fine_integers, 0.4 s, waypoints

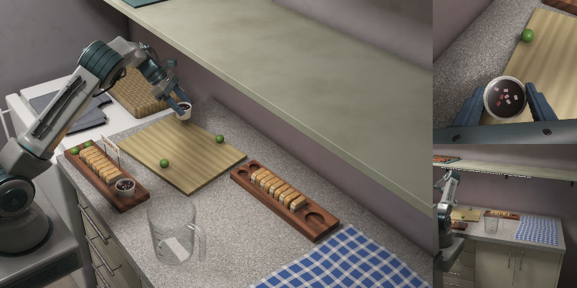R 681 158 96, 40 -51 -76, -79 -62 0, 55. Base. Camera -56 -1026 979, 48 65 -60, 81 -59 0
68094,15850,9591,24180,-11770,8936,5485,0,0,0

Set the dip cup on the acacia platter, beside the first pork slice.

68986,2504,12941,25124,-10360,9298,5227,0,0,-1
